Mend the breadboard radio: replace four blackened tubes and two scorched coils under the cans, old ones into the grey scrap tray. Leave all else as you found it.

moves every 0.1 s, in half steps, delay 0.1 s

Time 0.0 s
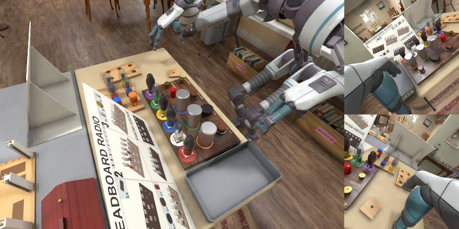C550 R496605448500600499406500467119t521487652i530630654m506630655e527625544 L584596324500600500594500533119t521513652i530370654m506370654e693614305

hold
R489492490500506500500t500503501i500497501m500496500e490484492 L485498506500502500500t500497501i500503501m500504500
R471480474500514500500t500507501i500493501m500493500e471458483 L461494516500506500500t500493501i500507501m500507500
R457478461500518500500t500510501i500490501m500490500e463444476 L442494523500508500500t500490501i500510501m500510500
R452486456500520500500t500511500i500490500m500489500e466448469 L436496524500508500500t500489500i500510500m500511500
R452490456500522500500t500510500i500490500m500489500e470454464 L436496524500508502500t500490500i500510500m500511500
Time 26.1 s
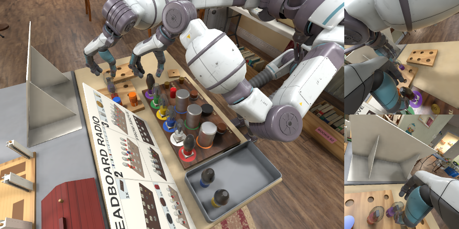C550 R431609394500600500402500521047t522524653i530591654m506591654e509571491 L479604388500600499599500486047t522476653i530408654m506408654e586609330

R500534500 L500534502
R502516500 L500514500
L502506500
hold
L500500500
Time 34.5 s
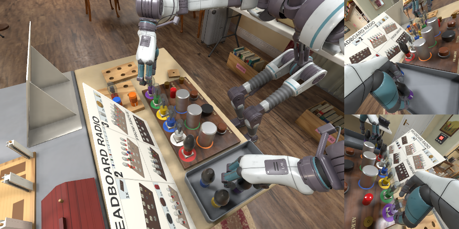C550 R479606387498600500477500403048t521523653i530591654m506592654e509583520 L554617286500600499598500480048t521476653i530408654m506408655e688582296

R465458492500542500500e495458489 L493430504
R457482492500554500500 L484424510
R453496493500558500500 L462440528
R452498491500558502500 L441462544500498500500
R452500491500558502500 L427478553
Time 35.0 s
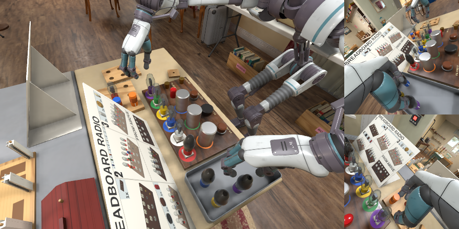C550 R469598385500600501437501422047t522524653i530591654m506592654e508574515 L548600290500600500598500481047t521476653i530408654m506408655e678588295

R452500491500560502500 L424486558500496498500
R452500491500562502500e500476451 L422490561
R452502491500562502500 L422492559499498502500
R452500491500562502500 L425496556499498502500e419516514
R452502491501562504500 L429498555
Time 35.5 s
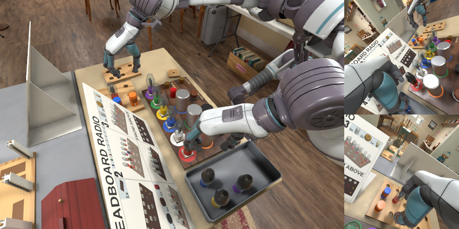C550 R456598383501600501405501469047t522524653i530591654m506592654e508569503 L527597305500600500599500484047t521476653i530408654m506408655e651599297

R452504489501562504500 L443498545500498502500
R452508489500560502500 L458502531
R454508491500560502500e517484413 L479500514
R456510490503560503500e524480407 L495500505
R465512492503548503500
